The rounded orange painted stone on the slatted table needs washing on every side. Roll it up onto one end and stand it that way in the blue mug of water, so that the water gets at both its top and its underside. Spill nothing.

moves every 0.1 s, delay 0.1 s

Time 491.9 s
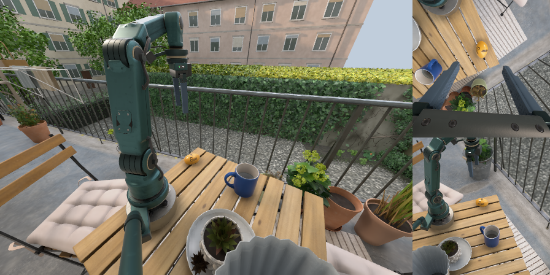C531 R475545372500600500457500590080

hold
R502507501501491498500
R506517504503477496500
R510526506504463494500
R512531507506456493500
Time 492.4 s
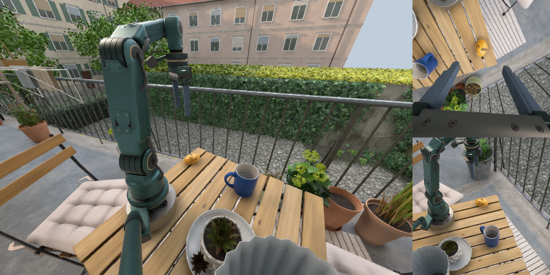C531 R477548372502600502443499582080

R512532507507453493500
R512533507509453494497
R511533507509453496500
R511533506509453497500
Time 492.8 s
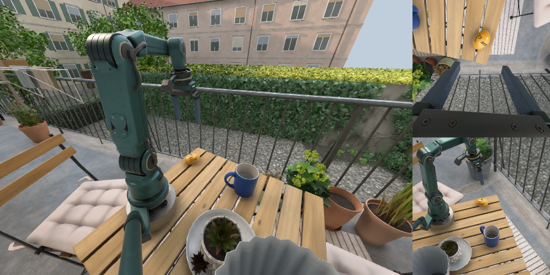C531 R481561375504599516405499532077

R511531506509453498500
R511530506510453500500
R510529506510454501500
R509528505509454502500
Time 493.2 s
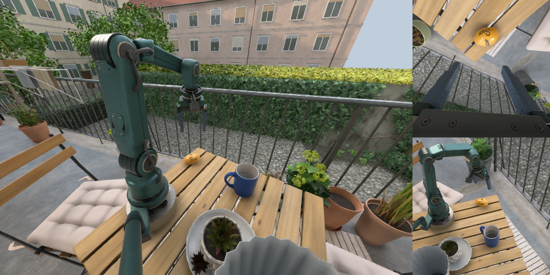C531 R485572378492596527403499475077

R508528505508454503500
R507527505508453505500
R506526504508453506497
R505525503507452507500
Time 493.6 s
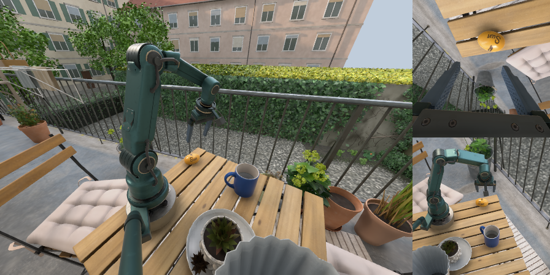C531 R488582379470592526432499427074

R504524503506452508500
R503523502504452509500
R502521501503453509500
R500519500501453509500
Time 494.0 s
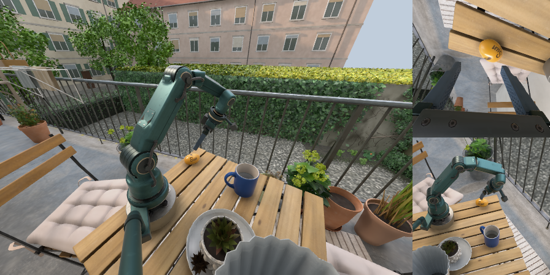C531 R489591380450586507484499401074

R499517499500455509497
R497514499499457509500
R497512498498462508500
R497507499499474505500
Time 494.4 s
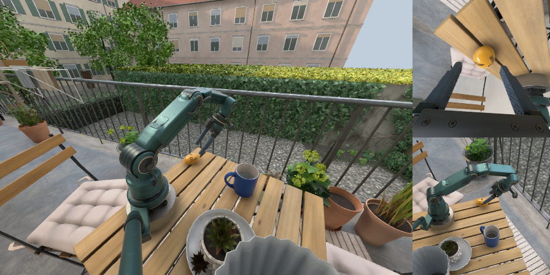C531 R488595380444581481532499405071

R499503499
hold
R500500500500500500500
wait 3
R495508498500501500500
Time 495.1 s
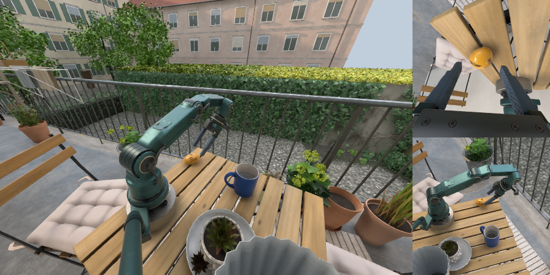C531 R488597379446579471547500412071

R489515494500503500500
R484521492500503500500
R484521491
R486519493500501500500
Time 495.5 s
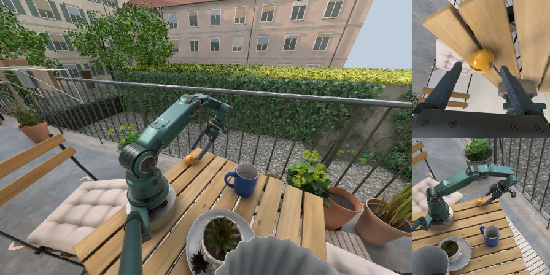C531 R483603377445579472545500411071

R489515494
R492511496
R495508497
R497504499
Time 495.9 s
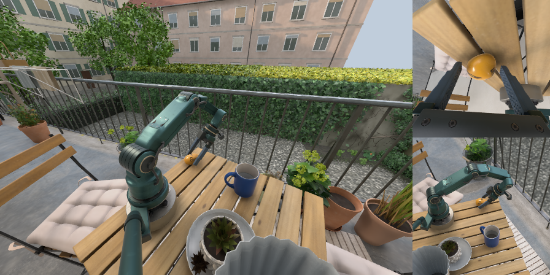C531 R480608375445579472544500410071

hold
hold
hold
R500500500500500500460
R500500500500500500460
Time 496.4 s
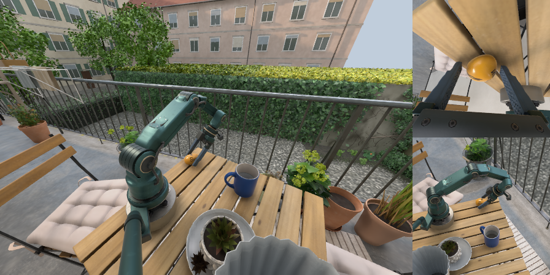C531 R479608375445579473544500410071

R500500500500500500460
R500500500500500500490
R500500500500500500490
R500500500500500500490
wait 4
R504490500500502500500
R509480500501506498500
